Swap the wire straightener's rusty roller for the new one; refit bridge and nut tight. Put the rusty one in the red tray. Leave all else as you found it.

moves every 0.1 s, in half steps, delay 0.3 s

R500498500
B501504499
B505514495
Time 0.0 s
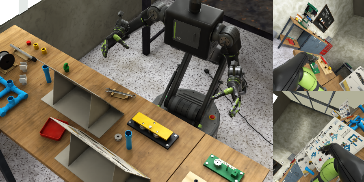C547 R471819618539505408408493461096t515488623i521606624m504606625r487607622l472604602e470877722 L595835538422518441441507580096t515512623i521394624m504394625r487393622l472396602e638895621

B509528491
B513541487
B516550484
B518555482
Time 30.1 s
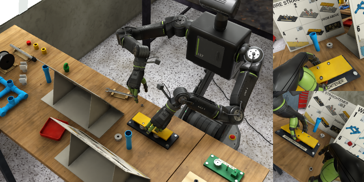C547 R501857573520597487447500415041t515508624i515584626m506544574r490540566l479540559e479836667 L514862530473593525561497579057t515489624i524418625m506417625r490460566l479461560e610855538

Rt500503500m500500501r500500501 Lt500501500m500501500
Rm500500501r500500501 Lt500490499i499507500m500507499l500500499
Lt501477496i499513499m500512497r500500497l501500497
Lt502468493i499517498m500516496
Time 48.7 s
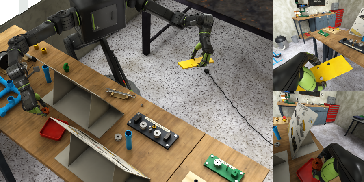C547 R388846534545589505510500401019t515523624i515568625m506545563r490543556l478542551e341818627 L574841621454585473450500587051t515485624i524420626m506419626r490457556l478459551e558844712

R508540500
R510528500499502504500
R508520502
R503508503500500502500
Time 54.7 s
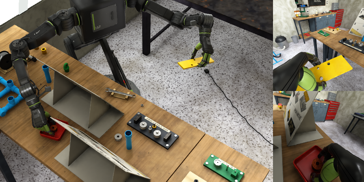C547 R393872534542591504510500400032t515514624i515578626m506543571r490541562l478540556e342824627 L574841621454585473450500587051t515485624i524420626m506419626r490457556l478459551e558844712

R500472502t500502500
R501458504l500500502
R499448506r500500501l500500501
R493436505498500498500
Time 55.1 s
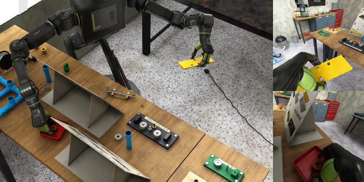C547 R392869534542591504510500400032t515514624i515578626m506544574r490540565l479540558e342823627 L574841621454585473450500587051t515485624i524420626m506419626r490457556l478459551e558844712

R489424506499500496500
R486414507501498494500
R490404506501498494500
R501402506499498494500
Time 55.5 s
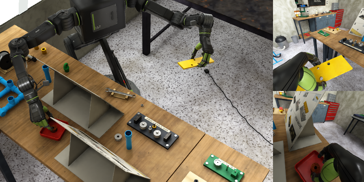C547 R391856534543590504510499400031t515515624i515578626m506544574r490540566l478540559e341821628 L574841621454585473450500587051t515485624i524420626m506419626r490457556l478459551e558844712

R509398506499498494500
R517398506501498494500
R527400506501498494500
R535402508e534456483
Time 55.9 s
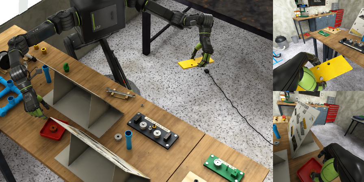C547 R390838535547588504511499401031t515515624i515578626m506544574r490540566l478540559e343816626 L574841621454585473450500587051t515485624i524420626m506419626r490457556l478459551e558844712

R541408511500500498500
R548410513501498496500
R556416514
R564420516
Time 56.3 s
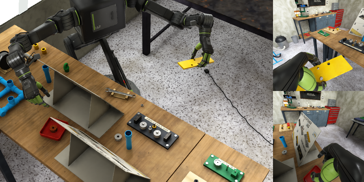C547 R398814536550586505511500401031t515515624i515578626m506544574r490540566l478540559e350807622 L574841621454585473450500587051t515485624i524420626m506419626r490457556l478459551e558844712

R569424519500500498500
R574430525500498498500
R574440527
R572454526
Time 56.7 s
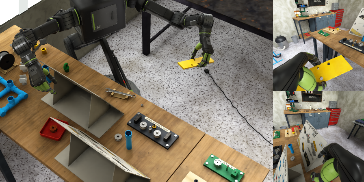C547 R409799538551586506512500401031t515515624i515578626m506544574r490540566l478540559e360798619 L574841621454585473450500587051t515485624i524420626m506419626r490457556l478459551e558844712

R566466527
R556476525498498500500
R546482522
R536486520
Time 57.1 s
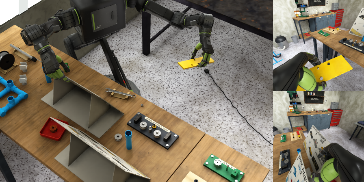C547 R425787543552585507513500401031t515515624i515578626m506544574r490540566l478540559e368792618 L575841621454585473450500587051t515485624i524420626m506419626r490457556l478459551e558844712

R523492515
R512496509
hold
hold
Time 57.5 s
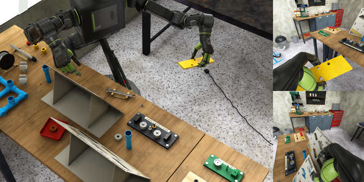C547 R435784547552585506513499401031t515515624i515578626m506544574r490540566l478540559e371790618 L575841621454585473450500587051t515485624i524420626m506419626r490457556l478459551e558844712

hold
hold
hold
R495498503
hold
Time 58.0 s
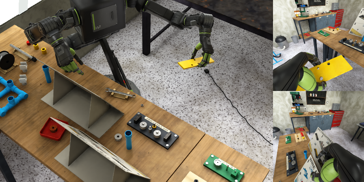C547 R436784548552585506513499401031t515515624i515578626m506544574r490540566l478540559e371790618 L575841621454585473450500587051t515485624i524420626m506419626r490457556l478459551e558844712

hold
hold
B500501499
B502504496
B504510491
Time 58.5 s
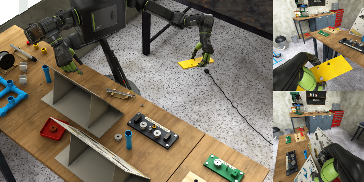C547 R435784548552585506513499401031t515515624i515578626m506544574r490540566l478540559e371790618 L575841621454585473450500587051t515485624i524420626m506419626r490457556l478459551e558844712

R503498503 B506516486
B508521480
B511526476
B513531471
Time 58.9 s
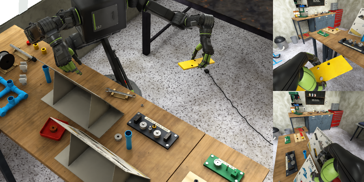C547 R434784548552585505511499401031t515515624i515578626m506544574r490540566l478540559e373790620 L575841618454585474452500588051t515485624i524420626m506419626r490457556l478459551e562844709

B514535467
B516540462
B519544458
B521547455
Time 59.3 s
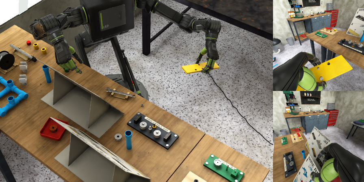C547 R434784551552585501502499400031t515515624i515578626m506544574r490540566l478540559e378790628 L580842608451585478460500592051t515485624i524420626m506419626r490457556l478459551e574844700

B523552451
B524555448
B525557446
B526561442
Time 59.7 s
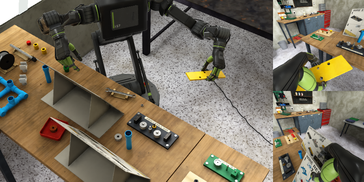C547 R433784555552585493488499401031t515515624i515578626m506544574r490540566l478540559e388791639 L586841591449585485473500596051t515485624i524420626m506419626r490457556l478459551e592844683

B527562441
B528564440
B529565438
B530566437
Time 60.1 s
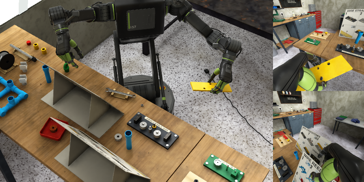C547 R432784561549585483469499405031t515515624i515578626m506544574r490540566l478540559e403791651 L589841566447585496493500600051t515485624i524420626m506419626r490457556l478459551e612844659

B530566437
B530567436
B529565437
B529564439
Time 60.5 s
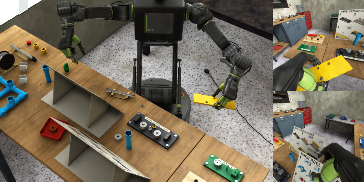C547 R433784567545585474451499413031t515515624i515578626m506544574r490540566l478540559e421791660 L588841541447585506512500599051t515485624i524420626m506419626r490457556l478459551e628844628

B529564440
B527562441
B526560443
B525558445
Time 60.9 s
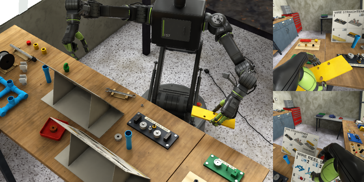C547 R435784572539585466436499423031t515515624i515578626m506544574r490540566l478540559e441791666 L582841518449585516530500595051t515485624i524420626m506419626r490457556l478459551e638844595

B524554448
B522551451
B520547456
B519544459
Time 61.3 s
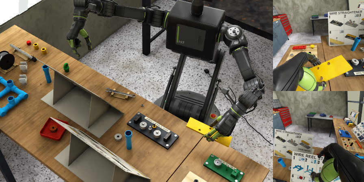C547 R437784576534585461425499434031t515515624i515578626m506544574r490540566l478540559e459791668 L575841501452585523544500590051t515485624i524420626m506419626r490457556l478459551e641844565

B517540462
B514534468
B512530472
B510525476
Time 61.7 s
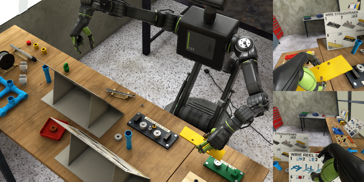C547 R439784579529585457417499444031t515515624i515578626m506544574r490540566l478540559e472791668 L566842487455585529555500583051t515485624i524420626m506419626r490457556l478459551e640844542

B508520481
B506515486
B504510491
hold
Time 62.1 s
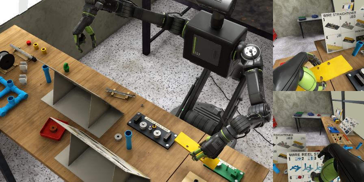C547 R440784581525585454413499451031t515515624i515578626m506544574r490540566l478540559e480791667 L560842479458585533562500579051t515485624i524420626m506419626r490457556l478459551e638844529

hold
hold
hold
hold
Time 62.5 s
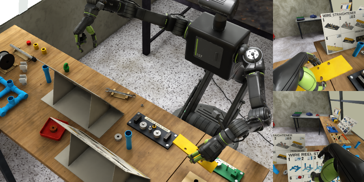C547 R441784581525585454413499452031t515515624i515578626m506544574r490540566l478540559e482791667 L559841478458585533563500578051t515485624i524420626m506419626r490457556l478459551e638844526

hold
hold
hold
hold
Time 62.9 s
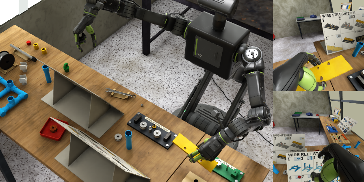C547 R440784581525585454413499452031t515515624i515578626m506544574r490540566l478540559e482790667 L559842478458585533563500578051t515485624i524420626m506419626r490457556l478459551e638844526

R509506496500502500500
R517514487500504498500
R522518482500504498500
R525520479500506500500
R528526475500508500500
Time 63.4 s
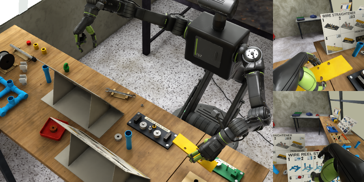C547 R442786580524585454412499452031t515515624i515578626m506544574r490540566l478540559e482791667 L559841478458585533563500578051t515485624i524420626m506419626r490457556l478459551e638844526

R533530472500508500500
R536534469500510500500
R538536465500512498500
R543540462500514498500
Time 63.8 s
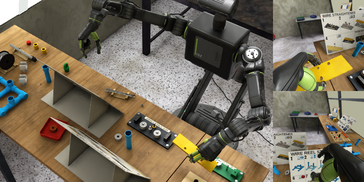C547 R448792574522585453409500458031t515515624i515578626m506544574r490540566l478540559e481794668 L559841478458585533563500578051t515485624i524420626m506419626r490457556l478459551e638844526

R548544459500516500500
R553546456500518500500
R555550453500520500500
R559556447500522500500
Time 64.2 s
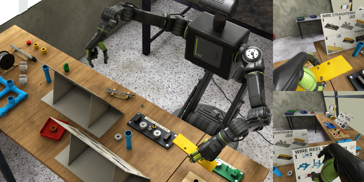C547 R455800567518585451406500466031t515515624i515578626m506544574r490540566l478540559e480796666 L559841478458585533563500578051t515485624i524420626m506419626r490457556l478459551e638844526

R559560445500526498500
R562564442500530498500
R562566442500532500500
R558568443500534500500
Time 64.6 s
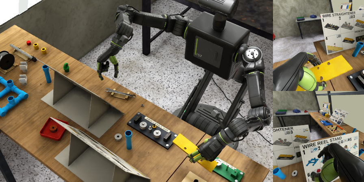C547 R467812555509585448402500482031t515515624i515578626m506544574r490540566l478540559e481796656 L559841478458585533563500578051t515485624i524420626m506419626r490457556l478459551e638844526

R551566444498534500500
R544566448498534500500
R535564454500532500500
R526562459500528498500
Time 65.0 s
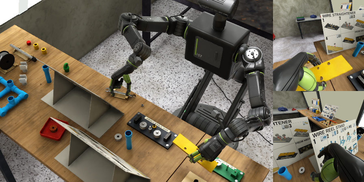C547 R481829541494585447400500510031t515515624i515578626m506544574r490540566l478540559e488797637 L559842478458585533563500578051t515485624i524420626m506419626r490457556l478459551e638844526

R514562462500526500500
R503560468500522500500
R496554472498518500500
R488548479498514500500
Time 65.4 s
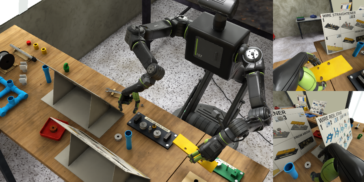C547 R486842532484585449404500530031t515515624i515578626m506544574r490540566l478540559e497803620 L559842478458585533563500578051t515485624i524420626m506419626r490457556l478459551e638844526

R483542484500510502500
R480536489500508502500
R479530491
R481524494498502500500
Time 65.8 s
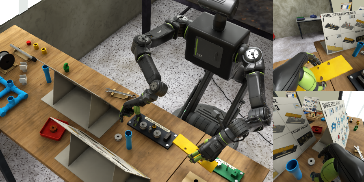C547 R484855525477585452409500542031t515515624i515578626m506544574r490540566l478540559e503810612 L559842478458585533563500578051t515485624i524420626m506419626r490457556l478459551e638844526

R484520497
R486516499
R487510501
R493504503
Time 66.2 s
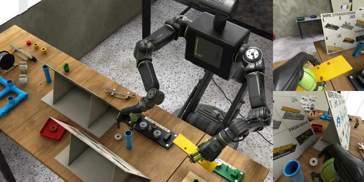C547 R480861523476585452411500545031t515515624i515578626m506544574r490540566l478540559e505814610 L559842478458585533563500578051t515485624i524420626m506419626r490457556l478459551e638844526

hold
hold
R491500502
R482504500
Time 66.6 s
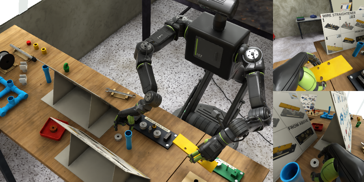C547 R478863522476584452410500545031t515515624i515578626m506544574r490540566l478540559e505815610 L559842478458585533563500578051t515485624i524420626m506419626r490457556l478459551e638844526

R478512499
R480518498
R488520499500502500500
R495522503
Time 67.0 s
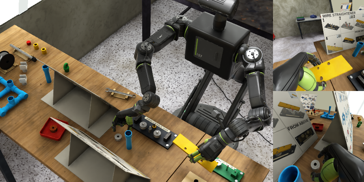C547 R475865521476585452410500545031t515515624i515578626m506544574r490540566l478540559e505817609 L559842478458585533563500578051t515485624i524420626m506419626r490457556l478459551e638844526

R499522504
R499518504
R499514504
R501510504
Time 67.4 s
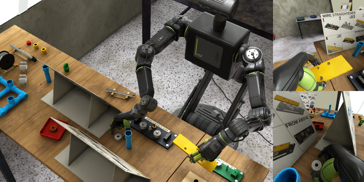C547 R473870521476585453411500545031t515515624i515578626m506544574r490540566l478540559e506820608 L559842478458585533563500578051t515485624i524420626m506419626r490457556l478459551e638844526

R501504504
hold
hold
Rt500505500i500494500
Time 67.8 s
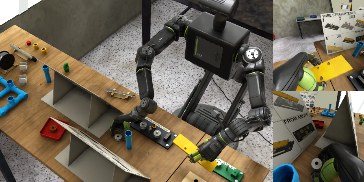C547 R473873521476585452411500545031t515515624i515578626m506544574r490540566l478540559e506821608 L559841478458585533563500578051t515485624i524420626m506419626r490457556l478459551e638844526

hold
hold
Rt500504500i500493499
hold
Rt500503500i500494500
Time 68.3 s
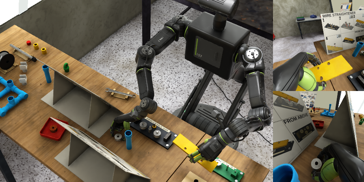C547 R473873521476585453411500545024t515520624i515574626m506544574r490540566l478540559e506821608 L559842478458585533563500578051t515485624i524420626m506419626r490457556l478459551e638844526

Rt500504500i500496500
Ri500501500
Rt500504499i500496499r500500499
Rt500509498i501490498m500500497r500500497l501500498
Rt501513497i502485496
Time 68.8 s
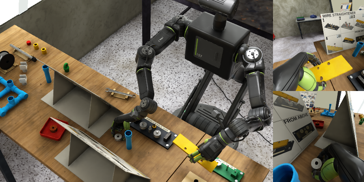C547 R474873521476585453411500545020t515522625i515570625m506544574r490540566l478540559e506821608 L559842478458585533563500578051t515485624i524420626m506419626r490457556l478459551e638844526

Rt501511498i502487497m500500497r500500497l501500497
R500494502t501513497i502487496m500500497r500500497
R500484502t500511497i501488497m500500497r500500497l500500498
R502470502t500507499i500493499m500500497r500500497l500500498
R501460504t500505499i500496499m500500497r500500497l500500498
R508452508t501505499m500500497r500501498l500501498
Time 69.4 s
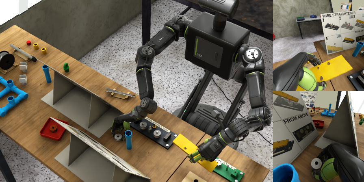C547 R473872521476585453411500545018t515523624i516568625m506544569r490540561l479540556e506821608 L559842478458585533563500578051t515485624i524420626m506419626r490457556l478459551e638844526

R522444511t501507499i501493499r500501498
R539446517t501508498i501491498m500501498l500501498
R559452521t501510498i501490498m500501498r499501498
R576460527498500502500t501511498i501489497m500501498l500501499
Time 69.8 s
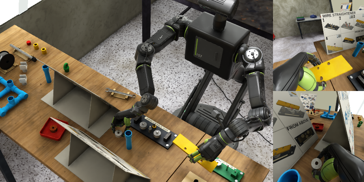C547 R476862522476585452411500545019t515523624i515569625m506544565r490541558l479540553e505815609 L559842478458585533563500578051t515485624i524420626m506419626r490457556l478459551e638844526

R590468530t502512498i502488497l500501499
R594480531t502513498i502487497r500501499
R590490530t502514497i502486497
R580498528t501514497r500501499
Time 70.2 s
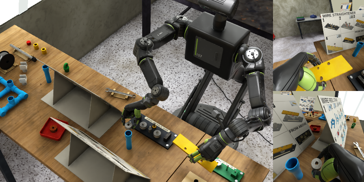C547 R491854527475584451411500545019t515523624i515568625m506545563r490542557l478542551e504809611 L559842478458585533563500578051t515485624i524420626m506419626r490457556l478459551e638844526

R570506526498500500500
R561510522e519484490
R549514517e521482488
R534514514
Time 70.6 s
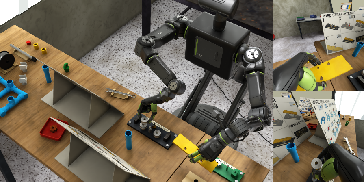C547 R509853533475583450411500545019t516523624i515568625m506545563r490543556l478542551e506807610 L559842478458585533563500578051t515485624i524420626m506419626r490457556l478459551e638844526

R520516511
R509512506
hold
hold
